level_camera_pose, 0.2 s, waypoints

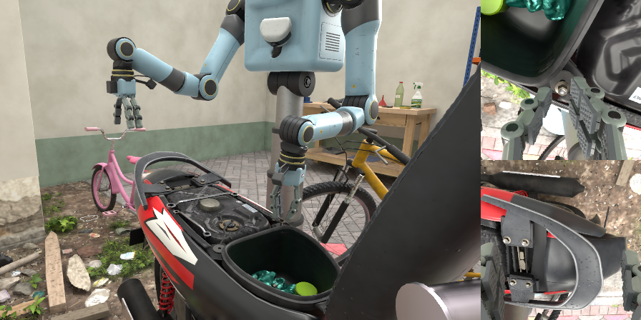R -357 131 1002, 0 100 0, -69 0 73, 104. L 125 330 798, -7 99 9, -87 -10 48, 19. Camera 1057, 1 22 97, 100 -3 0
R411533501500600500431500573104 L531582450493599509413490548019

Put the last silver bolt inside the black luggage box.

L531584450493599509413490548019
